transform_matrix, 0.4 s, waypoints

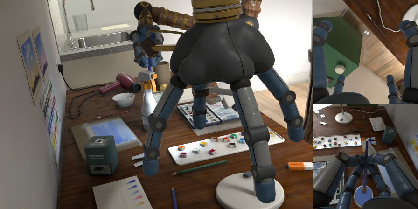R 629 -146 244, 16 82 -55, 68 -50 -54, 8, tips 0 -14 177, 14 2 177, 2 14 177, -13 -2 176. L 680 661 288, 0 0 -100, 0 -100 0, 195, tips 0 110 179, 110 0 179, 0 -110 179, -110 0 179. Base. Camera 848 1082 526, -17 -93 -34, -97 22 -12
right matrix: 0.719 0.675 0.164 0.629 0.282 -0.499 0.819 -0.146 0.635 -0.543 -0.549 0.244; gripper: 0.008; thumb: 0.000 -0.014 0.177; index: 0.014 0.002 0.177; middle: 0.002 0.014 0.177; ring: -0.013 -0.002 0.176
left matrix: 1.000 0.000 -0.002 0.680 0.000 -1.000 0.000 0.661 -0.002 0.000 -1.000 0.288; gripper: 0.195; thumb: 0.000 0.110 0.179; index: 0.110 0.000 0.179; middle: 0.000 -0.110 0.179; ring: -0.110 0.000 0.179
base: 0.000 0.000 0.000

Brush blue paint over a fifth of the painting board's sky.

right matrix: 0.718 0.674 0.172 0.630 0.279 -0.505 0.817 -0.147 0.638 -0.538 -0.551 0.242; gripper: 0.000; thumb: 0.001 0.003 0.166; index: -0.011 -0.014 0.159; middle: -0.006 -0.010 0.161; ring: 0.008 0.013 0.162
left matrix: 1.000 0.000 -0.002 0.680 0.000 -1.000 0.001 0.661 -0.002 -0.001 -1.000 0.289
